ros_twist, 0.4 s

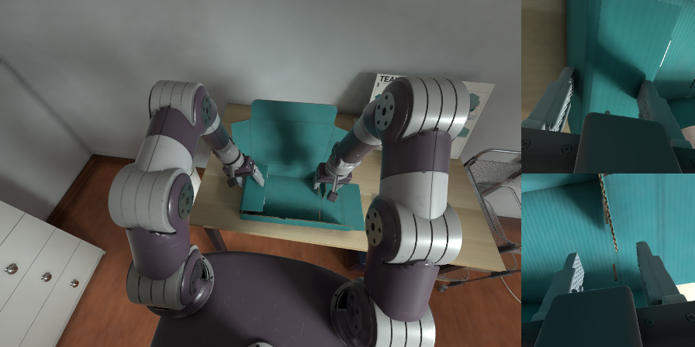R 447 -143 848, 17 1 -99, 8 -100 0, 60. L 434 116 814, -1 -40 -92, 2 -92 40, 70. Base. Camera 12 12 1531, 54 9 -83, 17 -99 0

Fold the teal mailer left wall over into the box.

right_twist: {linear: {x: -0.057, y: 0.033, z: 0.008}, angular: {x: -0.11, y: 0.01, z: 0.65}}
right_gripper: {position: 0.060}
left_twist: {linear: {x: 0.000, y: 0.000, z: 0.000}, angular: {x: 0.00, y: 0.00, z: 0.00}}
left_gripper: {position: 0.070}
cmd_vel: {linear: {x: 0.000, y: 0.000}, angular: {z: 0.000}}
